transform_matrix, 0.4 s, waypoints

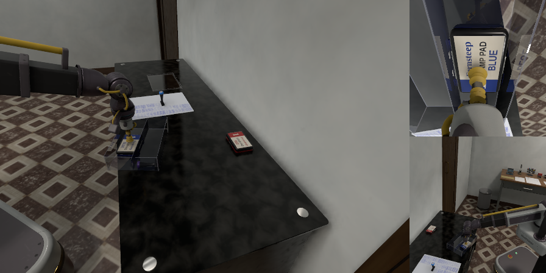R 357 516 30, 0 0 -100, -77 -64 0, 40. Camera 825 97 471, -33 74 -58, 90 43 3
matrix: 0.638 -0.770 0.000 0.357 -0.770 -0.638 -0.002 0.516 0.002 0.001 -1.000 0.030; gripper: 0.040

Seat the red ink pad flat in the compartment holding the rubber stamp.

matrix: 0.638 -0.770 0.000 0.407 -0.770 -0.638 -0.002 0.547 0.002 0.001 -1.000 0.083
